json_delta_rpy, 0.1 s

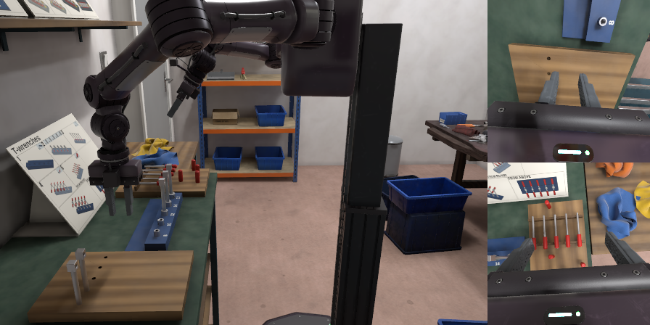R 544 -233 274, 56 10 -82, 18 -98 0, 110. L 496 317 150, 0 0 -100, -99 -17 0, 30. Base. Camera 71 1086 568, 15 -93 -34, -99 -16 -1

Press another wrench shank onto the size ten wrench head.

{"right": {"position": {"x": -0.2, "y": 0.4, "z": 0.2}}, "left": {"position": {"x": 4.7, "y": 23.6, "z": 0.7}}}
